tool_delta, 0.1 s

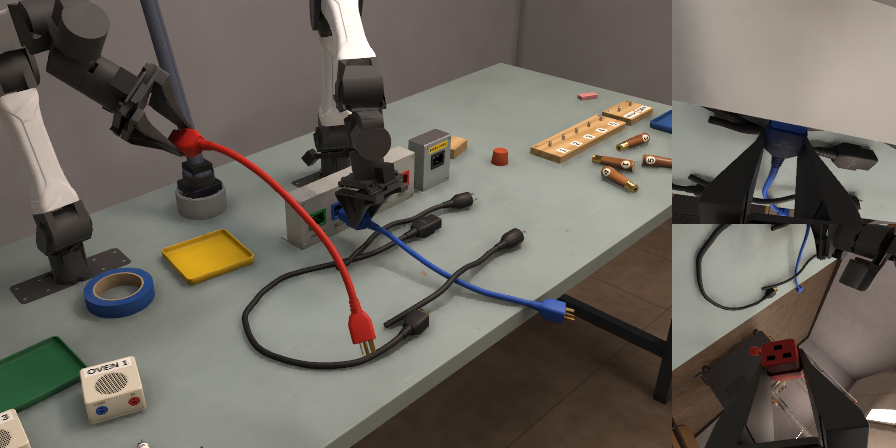R -231 414 980, 82 57 -7, 46 -57 68, 33. L 24 659 1180, 14 98 -14, 72 0 69, 34. Camera 713, -1 49 87, 100 3 0

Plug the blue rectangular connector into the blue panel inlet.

R500500500500500500490 L502503501501499502495
